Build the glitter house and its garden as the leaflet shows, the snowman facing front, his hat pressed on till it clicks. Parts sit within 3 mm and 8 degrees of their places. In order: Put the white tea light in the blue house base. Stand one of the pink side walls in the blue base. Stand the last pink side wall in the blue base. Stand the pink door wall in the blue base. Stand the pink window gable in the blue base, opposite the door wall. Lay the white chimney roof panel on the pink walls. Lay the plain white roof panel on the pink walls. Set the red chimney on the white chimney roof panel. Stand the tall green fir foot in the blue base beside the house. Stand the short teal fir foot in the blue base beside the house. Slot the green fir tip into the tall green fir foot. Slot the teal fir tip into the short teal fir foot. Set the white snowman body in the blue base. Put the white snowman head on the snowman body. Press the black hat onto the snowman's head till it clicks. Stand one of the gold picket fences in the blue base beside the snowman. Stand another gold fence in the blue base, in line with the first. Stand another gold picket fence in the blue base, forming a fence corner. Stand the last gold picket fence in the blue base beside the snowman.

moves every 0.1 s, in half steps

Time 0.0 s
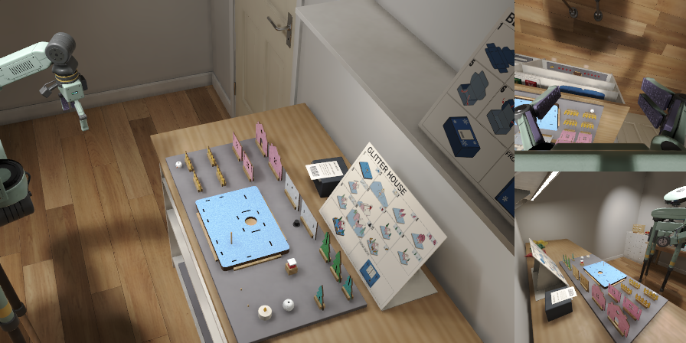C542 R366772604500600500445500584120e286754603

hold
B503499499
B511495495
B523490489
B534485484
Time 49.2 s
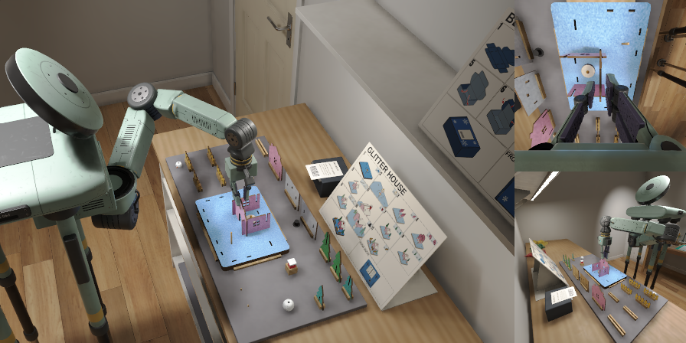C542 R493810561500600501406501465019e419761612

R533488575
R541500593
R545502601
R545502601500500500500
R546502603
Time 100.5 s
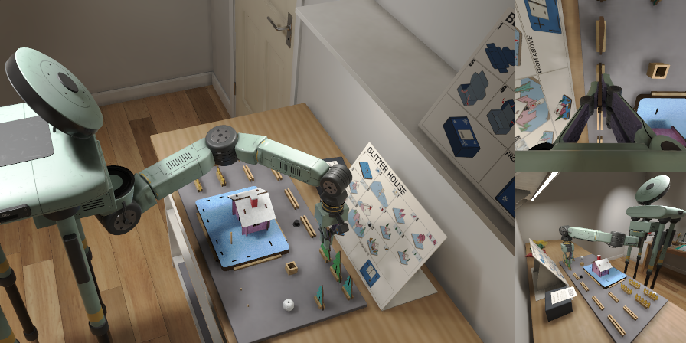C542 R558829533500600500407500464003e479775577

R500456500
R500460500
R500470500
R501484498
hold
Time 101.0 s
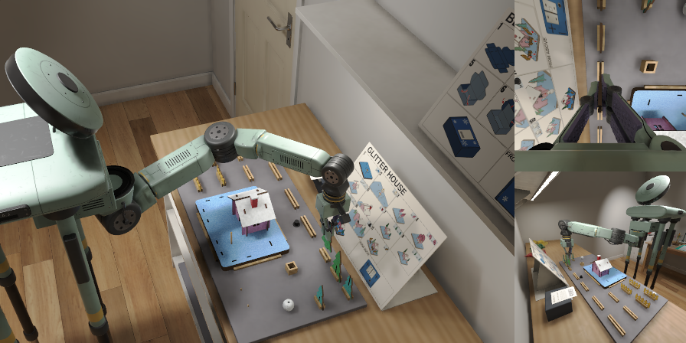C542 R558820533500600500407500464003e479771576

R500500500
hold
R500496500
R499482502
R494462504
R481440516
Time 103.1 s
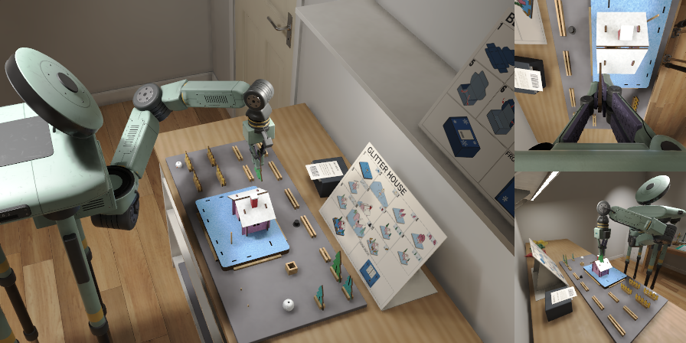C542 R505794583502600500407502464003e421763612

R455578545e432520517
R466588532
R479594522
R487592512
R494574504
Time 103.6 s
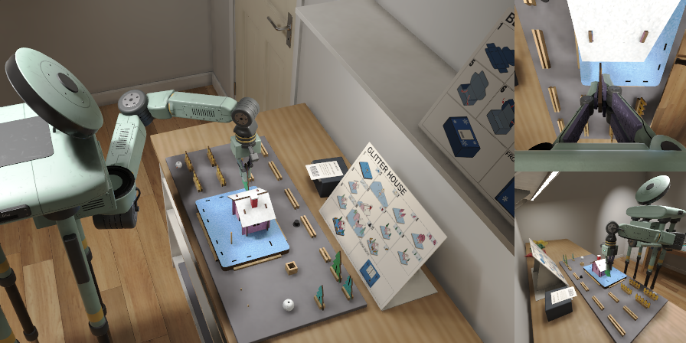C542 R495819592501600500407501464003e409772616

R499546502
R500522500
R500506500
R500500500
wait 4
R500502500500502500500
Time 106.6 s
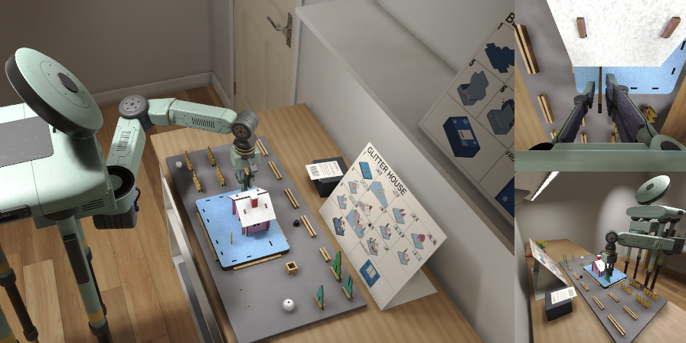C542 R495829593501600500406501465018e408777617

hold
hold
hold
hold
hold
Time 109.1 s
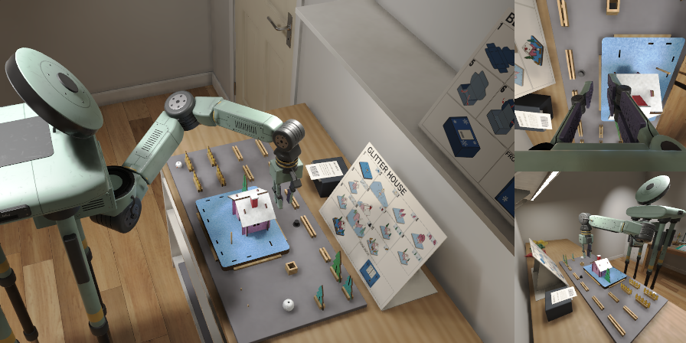C542 R527808553500600500406500465024e450761600

R566510418
R568508417
R569508415
R566508416
R566510416
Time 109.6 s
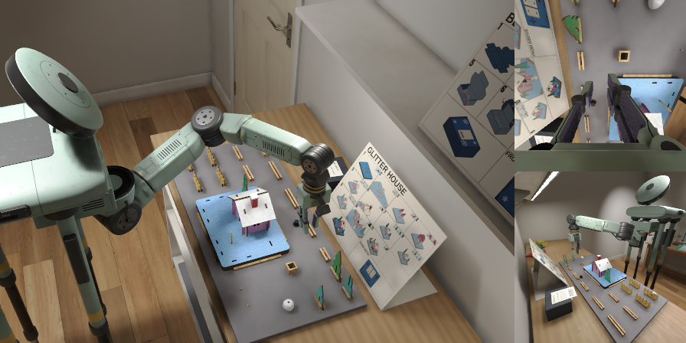C542 R545811531500600500406500465024e471762581

R566510418
R566508418498498499500
R568508417
R568512419501500498500
R565518420
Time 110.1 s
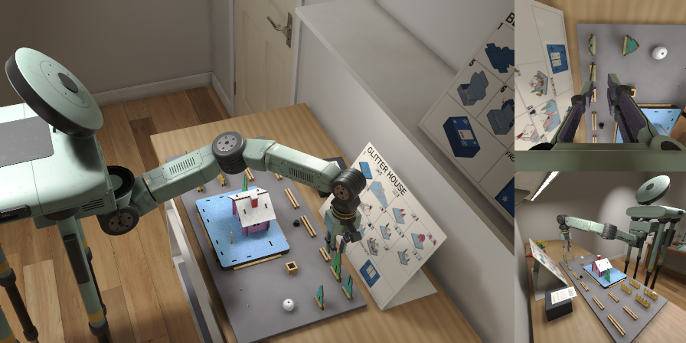C542 R562813508499600500407499464024e487766555

R557526430
R536534456
R517536483
R506524500
hold
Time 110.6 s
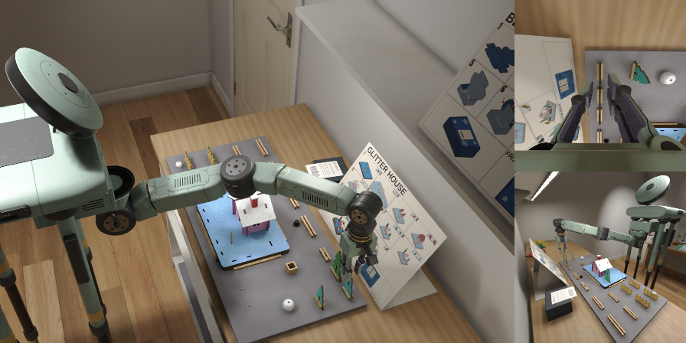C542 R571820498500600500407500464024e492772540

hold
hold
hold
hold
hold
R500514500
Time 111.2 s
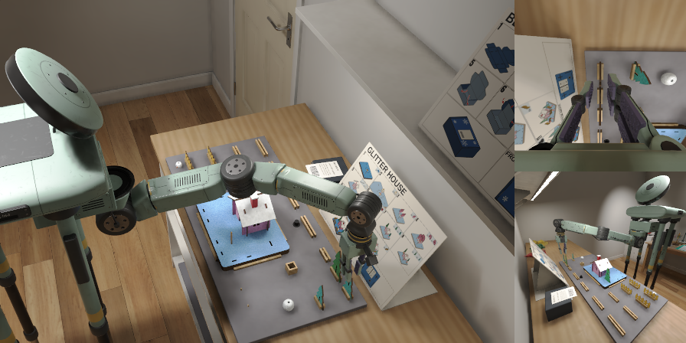C542 R571821498500600500407500464024e492772540

R499528502
R499538502
R502538501
R501530498
R500522500500500500476
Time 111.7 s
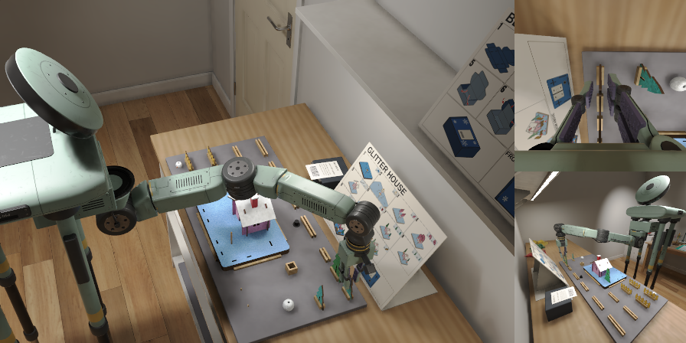C542 R571830498500600500407500464024e492776542

R500512500
hold
hold
R500500500
hold
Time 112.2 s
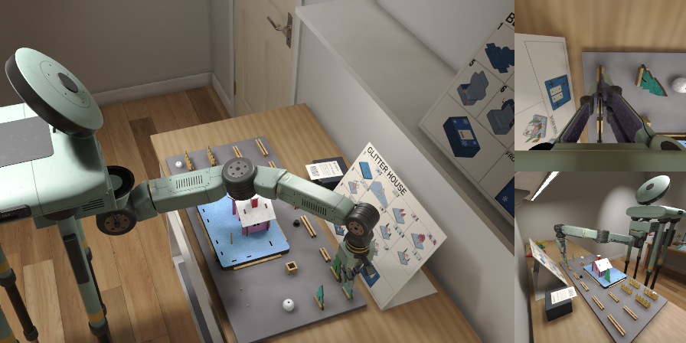C542 R571831498500600500407500464004e492776543

hold
hold
hold
R500488500
R500476500
R500462500
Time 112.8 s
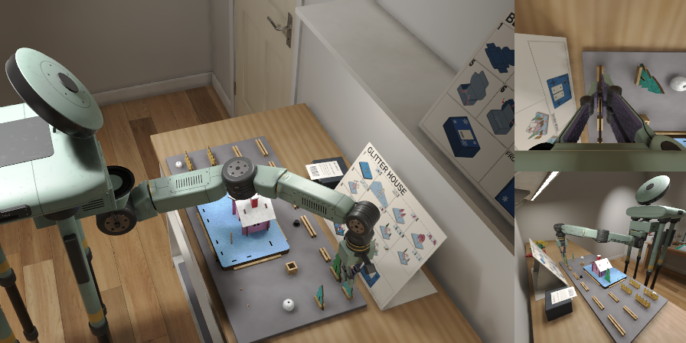C542 R571829498500600500407500464004e492775542

R500458500
R498462499
R500468500
R500484500
hold
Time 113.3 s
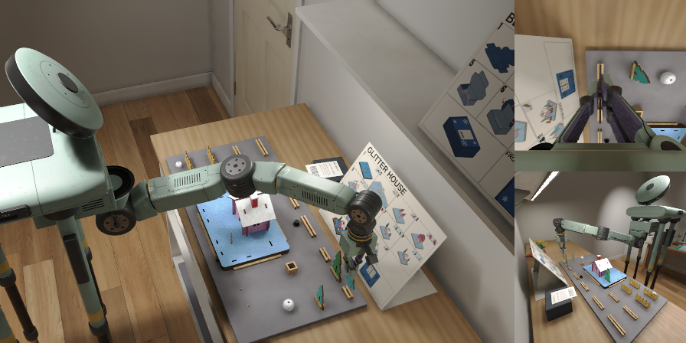C542 R571819498500600500407500464004e492771540

hold
hold
R491490507
R478484517
R455488538
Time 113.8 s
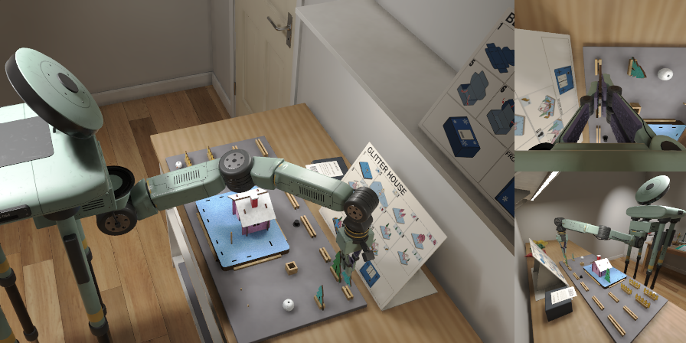C542 R567818500501600500407501464004e491770544

R434500554
R422506564
R420506563
R415506566
R417506565
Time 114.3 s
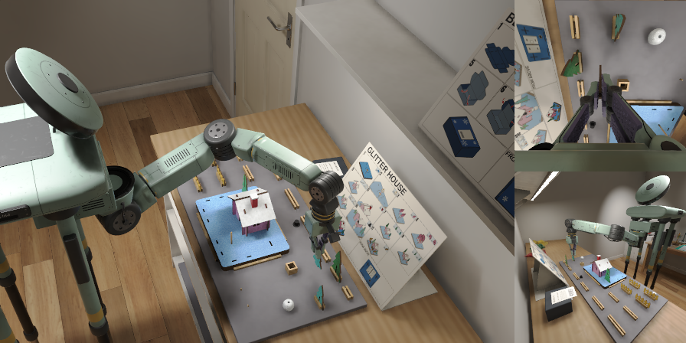C542 R549819515501600500407501464004e479766573

R417508567
R417508567
R417506565
R421506562
R422508562
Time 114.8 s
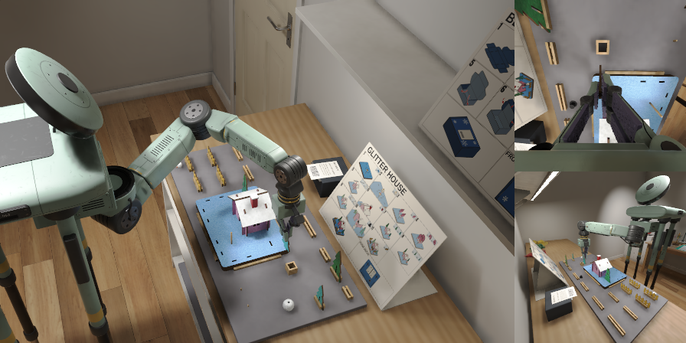C542 R524821535501600500407501464004e460765594

R429508556
R453518538
R478526517
R493520506
hold
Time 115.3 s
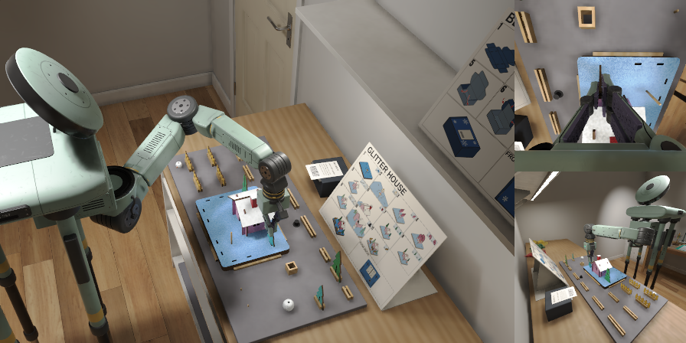C542 R516825542500600500407500464004e449767603

hold
hold
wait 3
R501502498
R501504498
R501504498
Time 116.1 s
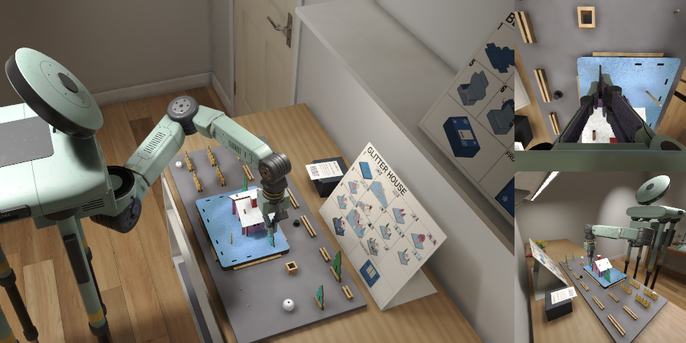C542 R516826541500600500407500464004e449767603

R500504500
R502504501
R504502501
R506500502
R506500502501500498500
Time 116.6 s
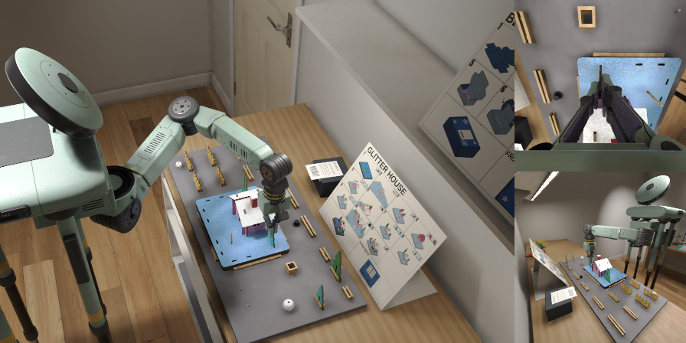C542 R516826541499600500406499465004e450767602

R502504501
R497506501
R497512501
R498514499
R500508500
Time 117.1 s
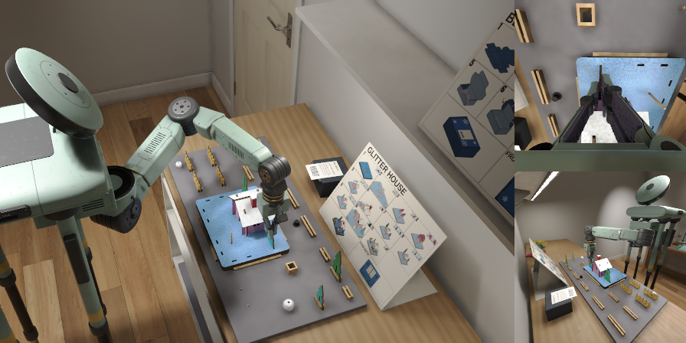C542 R516828541500600500407501465004e449768603

hold
hold
R500502500500500500512
hold
hold
hold
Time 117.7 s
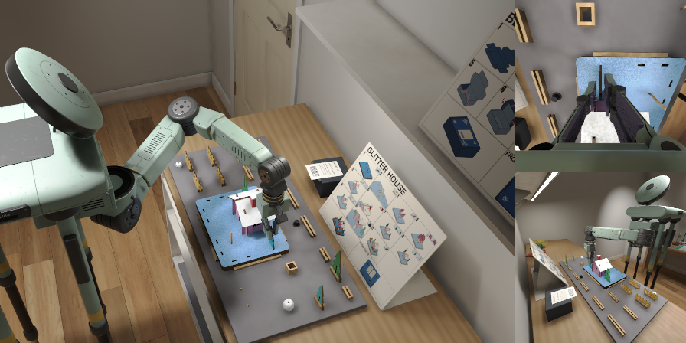C542 R516828542500600500407501465017e449768603

hold
hold
hold
hold
R500482500
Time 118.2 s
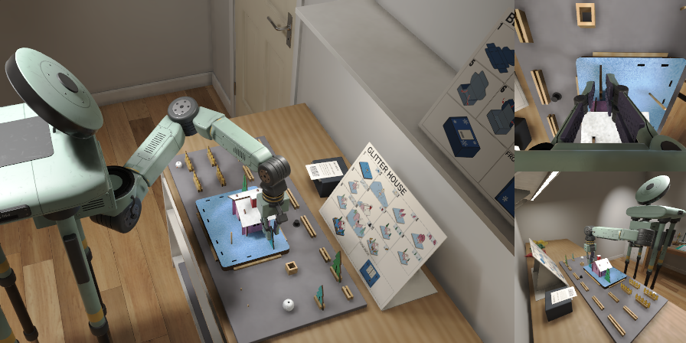C542 R516828541501600500406501465018e449768603

R500464500
R501452498
R506450496
R531452482
R557462468499500502506
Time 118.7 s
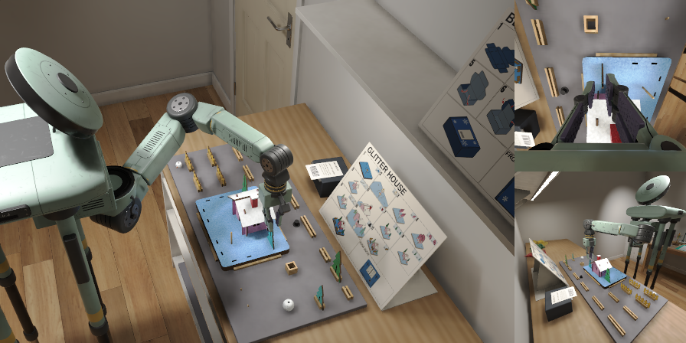C542 R519816540501600500406501465018e451763600

R579476457
R590488451
R590494449
R590494449
R592494450
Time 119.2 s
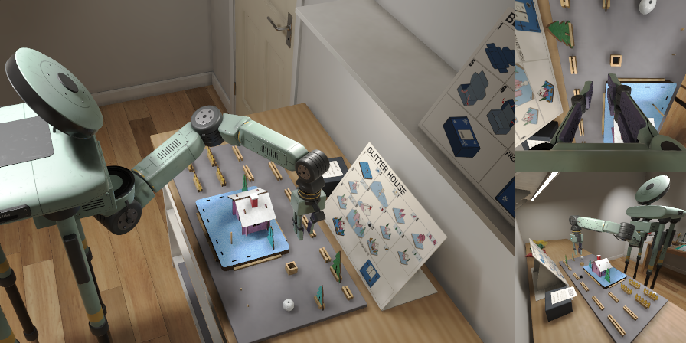C542 R539812528499600500406499465024e471762582

R595494447
R590494449
R582496454
R559508469
R534520483
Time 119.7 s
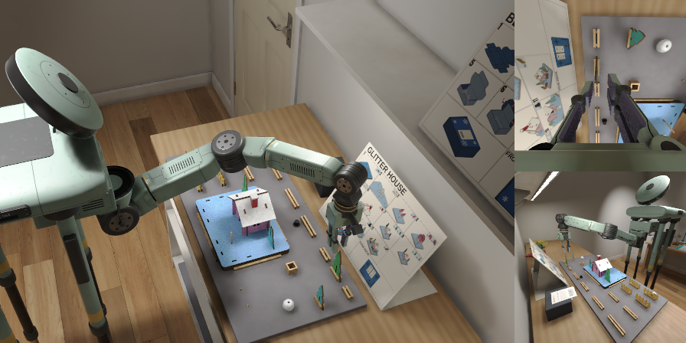C542 R563811515499600500406499465024e486766558

R515518495
hold
hold
hold
hold
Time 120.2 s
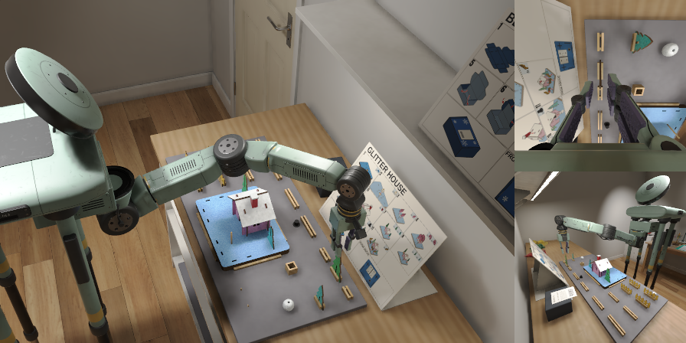C542 R565814514500600500406500465024e487767557

hold
hold
R498512499
R498522499
R500526500
R500520500500500500476
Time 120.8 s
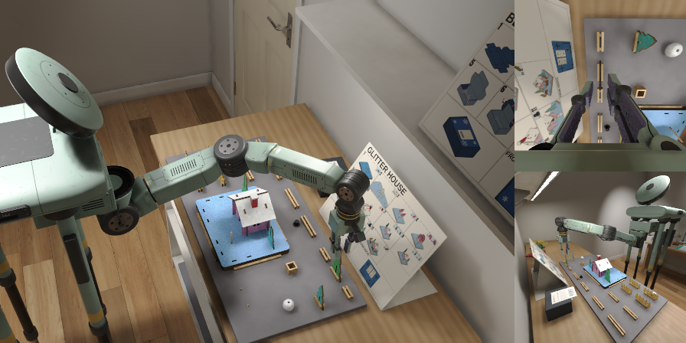C542 R565817514500600500406500465024e487769558

R500512500
R500506500
hold
hold
hold
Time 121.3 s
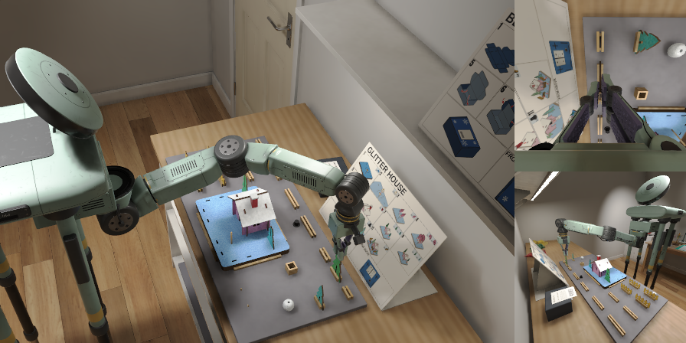C542 R565819514500600500406500465003e487769558

hold
hold
R500484500
R500466500
R500444500
